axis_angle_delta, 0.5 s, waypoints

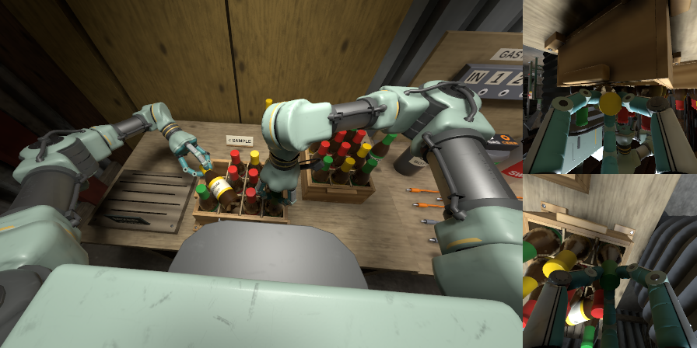R 329 -17 194, -2 3 -100, -97 25 3, 20, tips 0 -18 144, 16 9 144, -15 8 144. L 442 226 142, -53 -70 -47, 83 -33 -44, 24, tips 0 18 145, 18 -11 146, -17 -10 144. Base. Camera 98 7 625, 57 4 -82, 7 -100 0

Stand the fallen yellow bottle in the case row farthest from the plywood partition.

right position: 0.0 0.0 0.7; rotation: -0.94 -0.34 0.00 0.9; gripper: 2.8; thumb: 0.0 -0.5 0.0; index: 0.4 0.2 0.0; middle: -0.4 0.2 0.1
left position: 0.0 0.0 2.0; rotation: 0.69 -0.71 -0.13 5.7; gripper: 0.9; thumb: 0.0 -2.6 -1.6; index: -3.3 2.1 -2.6; middle: 3.2 1.8 -2.2
base: 0.0 0.0 0.0
